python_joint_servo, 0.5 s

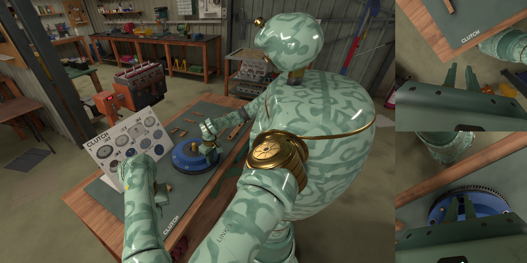R joints 40 22 -64 113 95 -135 -36, 333 -65 59, 0 1 -100, 36 93 1, 15. L joints 64 78 -62 127 122 -113 32, 346 351 208, 1 0 -100, -79 -62 0, 21. Torso joints 418. Base. Camera 61 553 750, 38 -71 -59, -90 -42 -7
right.servo_j([0.704, 0.377, -1.125, 1.977, 1.652, -2.354, -0.626])
right.gripper.move(0.015)
left.servo_j([1.120, 1.360, -1.083, 2.214, 2.121, -1.972, 0.567])
left.gripper.move(0.021)
torso.move(0.418)
base.move(0.000, 0.000, 0.000)

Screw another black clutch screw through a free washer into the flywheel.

right.servo_j([0.715, 0.369, -1.132, 1.962, 1.650, -2.360, -0.622])
right.gripper.move(0.022)
left.servo_j([1.120, 1.360, -1.083, 2.214, 2.121, -1.973, 0.568])
